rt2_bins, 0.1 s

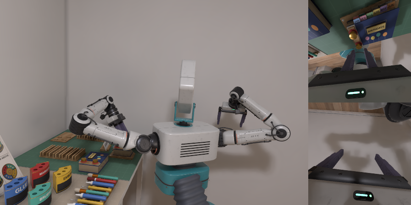R 152 -391 207, 46 -33 -82, 58 81 1, 128. L 259 251 102, -36 -42 -83, 76 -65 0, 36. Base. Camera -951 613 561, 91 -39 -17, -38 -92 6

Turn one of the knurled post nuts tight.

0 128 128 128 128 128 128 0 128 129 129 142 118 141 183 128 128 128
